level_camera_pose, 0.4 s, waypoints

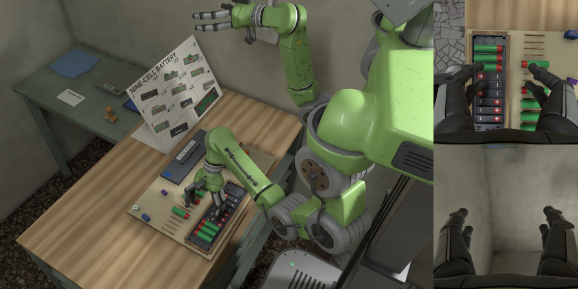R -18 570 1047, -84 18 51, -52 0 -85, 126, tips 18 -74 147, 18 74 147, -18 74 147, -18 -74 147. L -52 1046 655, -22 90 -36, -85 0 52, 76, tips 18 46 146, 18 -46 147, -18 -46 146, -18 46 146. Base. Camera 1120, 0 75 67, 100 0 0
R495642512416518551448500415126t500500500i500500500m500500500r500500500 L487762414478590464415500552076t500500500i500500500m500500500r500500500 B500500500

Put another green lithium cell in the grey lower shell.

L479763435478591464415500552077
